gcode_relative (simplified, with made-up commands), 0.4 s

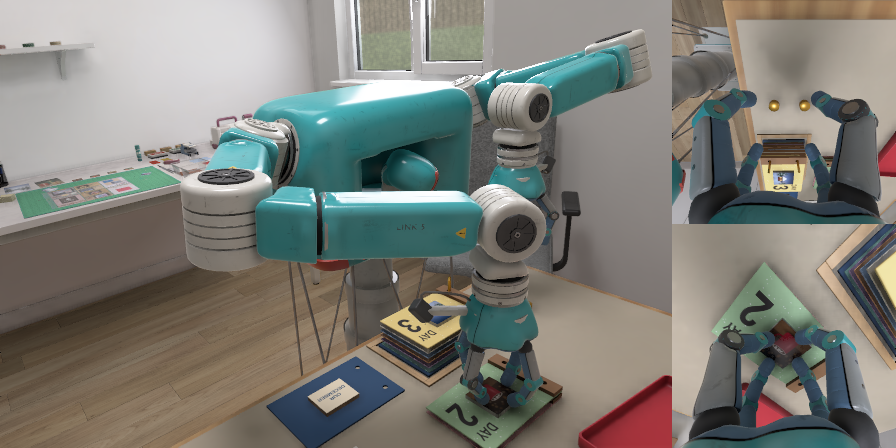R 490 -225 896, 0 0 -100, 0 100 0, 32, tips 0 -23 121, 25 0 122, 0 22 121, -25 0 122. L 349 16 974, 1 0 -100, 71 71 1, 79, tips 0 46 124, 46 0 123, 0 -46 123, -47 0 124. Base. Camera 780 -653 1308, -76 55 -36, 61 79 -8

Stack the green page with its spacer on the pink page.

T1 G91 G1 X0.7 Y-0.3 Z-3.5 A0.0 B0.0 C0.0 S13.9
T1 M100 (thumb) 0.0 0.6 -0.4
T1 M100 (index) -1.4 0.0 -0.6
T1 M100 (middle) 0.0 -0.4 -0.2
T1 M100 (ring) 1.5 0.0 -0.5
T2 G91 G1 X0.0 Y0.0 Z0.0 A0.0 B0.0 C0.0 S79.4
